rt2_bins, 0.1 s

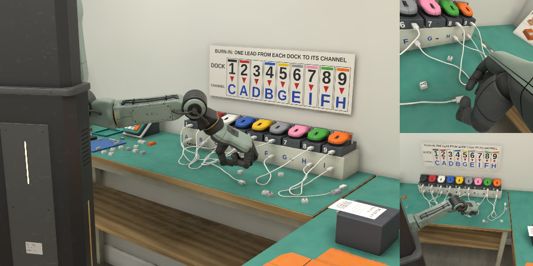R 239 -466 56, 30 4 -95, 11 -99 0, 6, tips 23 38 128, 24 74 130, 8 52 89, -13 48 79. Base. Camera -1298 -671 552, 95 20 -24, 21 -98 0

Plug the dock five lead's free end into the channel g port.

0 128 128 127 128 127 113 242 128 128 128 128 128 128 128 128 128 128 128 128 128 128 128
